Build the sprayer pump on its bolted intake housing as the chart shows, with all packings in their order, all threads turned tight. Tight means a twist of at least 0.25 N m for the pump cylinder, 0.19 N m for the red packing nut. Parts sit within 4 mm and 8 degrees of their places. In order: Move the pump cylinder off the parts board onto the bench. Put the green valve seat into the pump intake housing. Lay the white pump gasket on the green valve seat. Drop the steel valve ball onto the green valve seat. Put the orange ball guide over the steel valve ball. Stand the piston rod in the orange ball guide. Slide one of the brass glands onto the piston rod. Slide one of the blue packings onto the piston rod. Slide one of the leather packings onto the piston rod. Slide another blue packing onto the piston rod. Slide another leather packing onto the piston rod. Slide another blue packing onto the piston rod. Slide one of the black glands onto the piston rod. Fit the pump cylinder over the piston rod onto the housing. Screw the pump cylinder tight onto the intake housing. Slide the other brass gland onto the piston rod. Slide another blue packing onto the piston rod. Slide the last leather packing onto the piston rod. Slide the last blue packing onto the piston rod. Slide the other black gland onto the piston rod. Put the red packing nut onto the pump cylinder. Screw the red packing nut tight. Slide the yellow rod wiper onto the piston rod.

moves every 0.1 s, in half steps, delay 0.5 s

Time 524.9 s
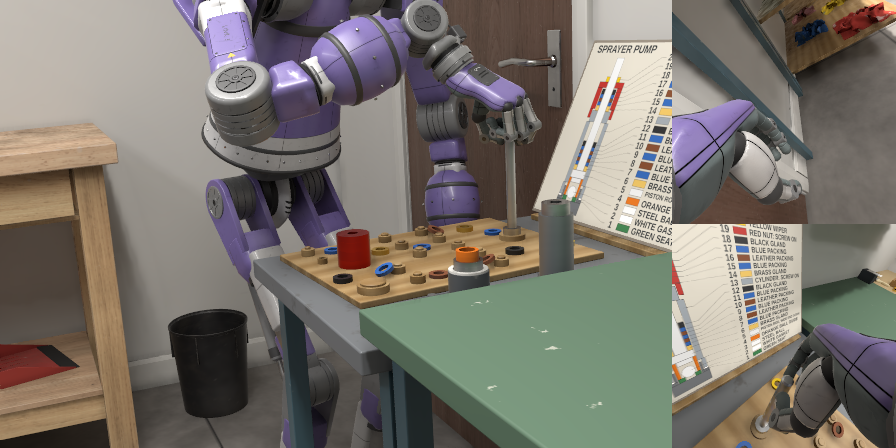C513 R560549581519596520573500432006t518531607i518560608m506544574r490540566e463524567 L566671677500600500439500579034t515478624i521428625m504429626r488428622e551551717

Rt501509494i502490493
R500498500t501510495m500500497r500500497
R500490500t501510495i502489494m500500497r500500497
R500480498m500500497r500500497e502484491
R495468487m500500497r500500497
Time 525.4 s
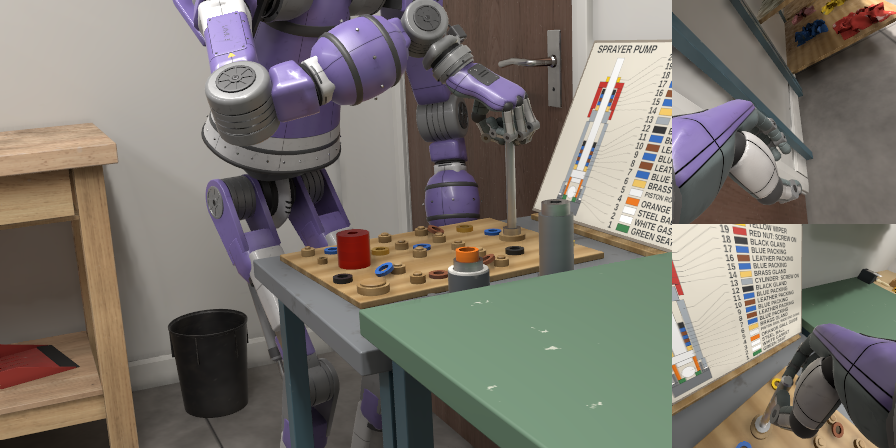C513 R560549581519596520573500432003t518532606i518558608m506544574r490540566e463524567 L566671677500600500439500579034t515478624i521428625m504429626r488428622e551551717

R490462469502500501500m500500497r500500497
R483466449503498503500
R478476433503498503500m500500497r500501497
R476482426503500503500
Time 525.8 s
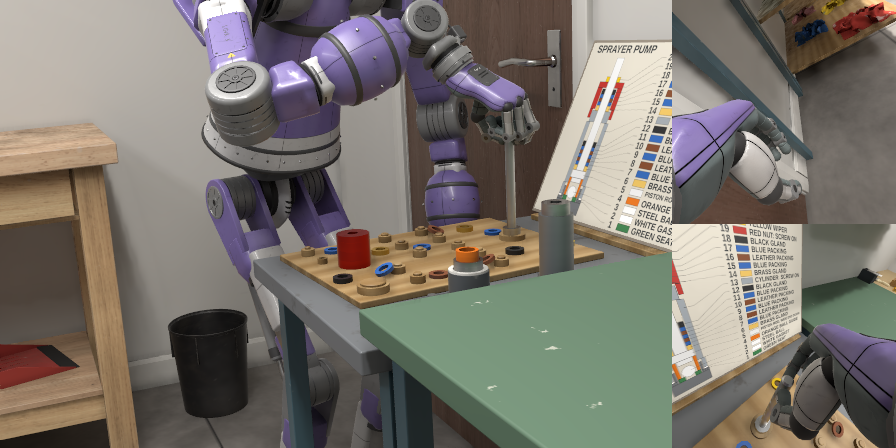C513 R560548581519596520573500432002t518533606i518558608m506544570r490540562e463523566 L566671677500600500439500579034t515478624i521428625m504429626r488428622e551551717

R475482424503500503500m500500497
R476482426503498503500m500501498r500501499
R475482424
R476484426502500501500
